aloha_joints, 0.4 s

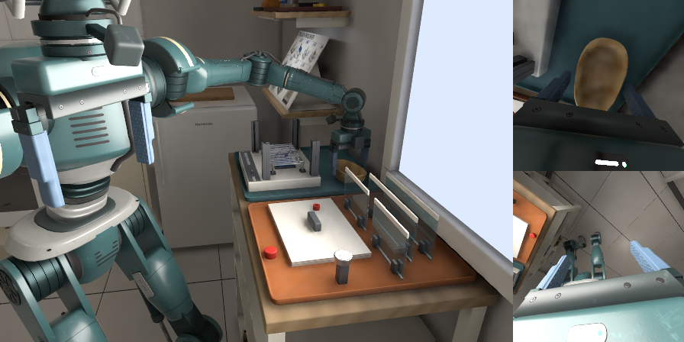R joints 140 52 -110 114 -55 97 -121, 356 -217 342, 0 0 -100, 0 -100 0, 110. L joints 73 81 -89 72 92 -75 -48, 397 599 44, 0 0 -100, 63 78 0, 96. Torso joints 395. Base. Camera 683 -456 501, -46 79 -40, 87 49 -2
[1.280, 1.415, -1.553, 1.261, 1.606, -1.303, -0.839, 0.87, 2.437, 0.910, -1.922, 1.993, -0.963, 1.691, -2.115, 1.00, 0.395, 0.000, 0.000, 0.000]

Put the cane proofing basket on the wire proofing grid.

[1.280, 1.414, -1.553, 1.261, 1.606, -1.303, -0.839, 0.65, 2.437, 0.910, -1.922, 1.993, -0.963, 1.691, -2.115, 1.00, 0.395, 0.000, 0.000, 0.000]
